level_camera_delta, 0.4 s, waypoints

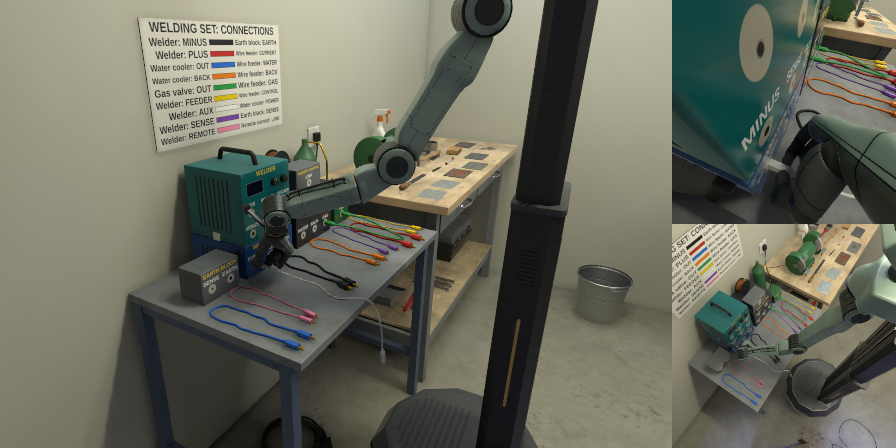R -232 648 1274, -49 87 -3, 48 30 83, 1, tips 24 41 128, 25 68 130, 8 54 76, -14 52 68. Base. Camera 1480, 0 37 93, 100 0 0

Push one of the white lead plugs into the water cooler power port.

R502501499500500500501t500499500i500501500m500500500r500500500 B500500500
